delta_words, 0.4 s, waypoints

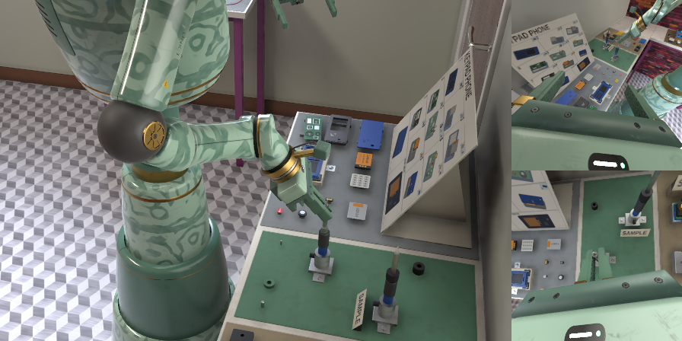R 130 806 925, 60 80 -1, -2 0 -100, 8. L 125 646 1432, 28 41 -87, -96 13 -25, 110. Base. Camera 952, 0 61 79, 100 0 0

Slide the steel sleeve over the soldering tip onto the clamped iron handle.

R down 1 tipaway 0 open 38 L right 0 B500500500
